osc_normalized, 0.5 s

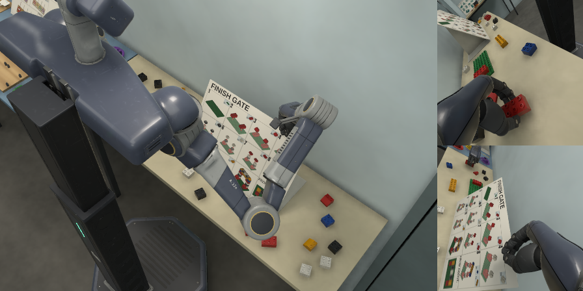R 403 -320 314, 0 0 -100, 50 87 0, 0, tips 15 42 123, 24 50 125, 7 51 124, -10 42 61, -22 40 55. L 322 446 26, 0 0 -100, 6 100 0, 26, tips 15 -26 124, 24 -67 125, 7 -67 125, -10 -40 64, -21 -39 58. Base. Camera -324 -727 1328, 44 41 -80, 68 -73 -1

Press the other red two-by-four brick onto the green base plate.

[0.000, 0.000, 0.000, 0.000, 0.000, 0.000, 1.00, 0.000, 0.000, 0.000, 0.000, 0.000, 0.000, 0.000, 0.000, 0.000, 0.000, 0.000, 0.000, 0.000, 0.000, 0.000, 0.022, -0.316, 0.219, -0.014, 0.019, 0.018, 0.78, 0.003, -0.016, -0.008, 0.001, 0.012, -0.004, -0.002, 0.011, -0.005, 0.001, 0.001, -0.028, 0.000, -0.004, -0.021, 0.000, 0.000, 0.000]
